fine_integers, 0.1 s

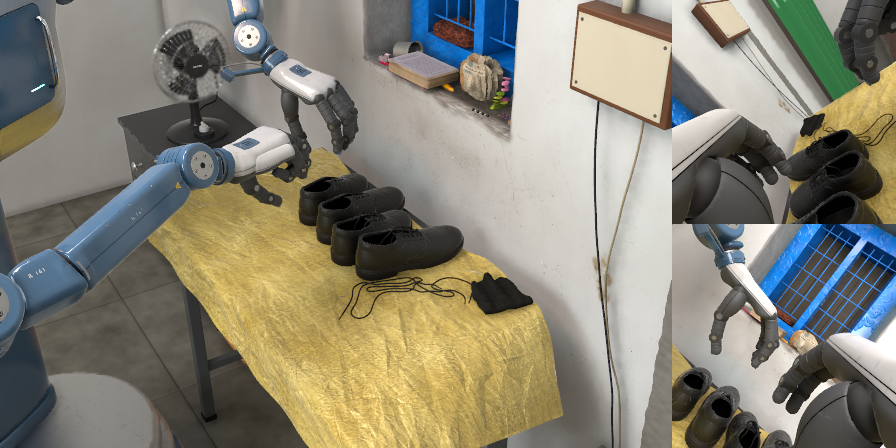R 546 263 947, 18 52 -84, 28 79 55, 51, tips 21 30 177, 34 103 178, 9 102 178, -14 57 94, -30 56 84. L 519 488 925, 27 -5 -96, -95 17 -28, 71, tips 22 -20 177, 30 -112 179, 5 -113 178, -18 -113 173, -39 -115 155. Camera 1297 -1080 1758, -37 78 -51, 91 41 -4
54625,26273,94735,4899,28786,8590,5068,2146,3037,17673,3361,10265,17759,878,10204,17816,-1406,5706,9411,-3004,5552,8445,51925,48821,92473,-18882,22572,-3195,7122,2166,-1995,17683,2992,-11232,17851,526,-11262,17828,-1800,-11260,17289,-3897,-11549,15495

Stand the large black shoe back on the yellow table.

54642,26292,94727,4898,28785,8575,5052,2143,3064,17651,3376,10297,17763,872,10218,17815,-1414,5719,9434,-2961,5550,8436,51701,48760,92710,-18952,22464,-3220,7143,2144,-1948,17678,2989,-11251,17852,525,-11263,17783,-1797,-11258,17292,-3890,-11569,15493
